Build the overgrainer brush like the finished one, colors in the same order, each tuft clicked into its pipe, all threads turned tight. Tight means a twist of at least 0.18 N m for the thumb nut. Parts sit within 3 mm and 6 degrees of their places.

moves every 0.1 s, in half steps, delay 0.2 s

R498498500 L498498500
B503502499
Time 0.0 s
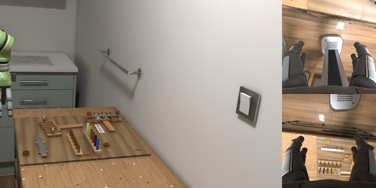C516 R378624584500600500452500588126t518426647i518574647m482574647r482426647e310589559 L339624651500600500548500412126t518574647i518426647m482426647r482574647e266584644

B512507495
B524514490
R503502508 L503504508 B535521485
B543526482
B549529480
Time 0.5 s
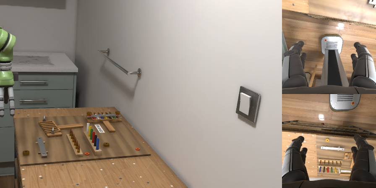C516 R382623588500600501455499589126t518426647i518574647m482574647r482426647e315589567 L345623657500600501545500411126t518574647i518426647m482426647r482574647e273584654

B552530479
B551530478
B547528480
B541524482
B532518486
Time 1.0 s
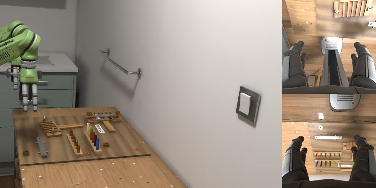C516 R400624608500600500462500592126t518426647i518574647m482574647r482426647e330589590 L369624679500600499538500408126t518574647i518426647m482426647r482574647e295584680

B521512491
B509506496
hold
hold
hold
